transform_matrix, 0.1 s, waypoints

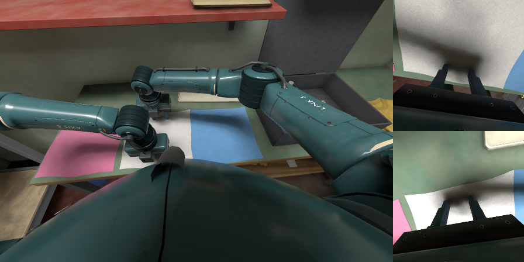R 503 83 15, 21 -1 -98, -6 -100 0, 44. L 321 96 14, 7 -1 -100, -7 -100 0, 47. Base. Head -8 55. Camera 99 -10 461, 57 -8 -82, -14 -99 0
right matrix: 0.975 -0.057 0.213 0.503 -0.055 -0.998 -0.013 0.083 0.213 0.001 -0.977 0.015; gripper: 0.044
left matrix: 0.995 -0.066 0.070 0.321 -0.066 -0.998 -0.007 0.096 0.071 0.002 -0.998 0.014; gripper: 0.047
base: 0.000 0.000 0.000
head: -0.141 0.959

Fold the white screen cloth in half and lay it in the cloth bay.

right matrix: 0.977 -0.055 0.208 0.502 -0.052 -0.998 -0.021 0.083 0.209 0.009 -0.978 0.009; gripper: 0.047
left matrix: 0.997 -0.060 0.058 0.322 -0.060 -0.998 -0.002 0.096 0.058 -0.002 -0.998 0.011; gripper: 0.043
head: -0.143 0.957
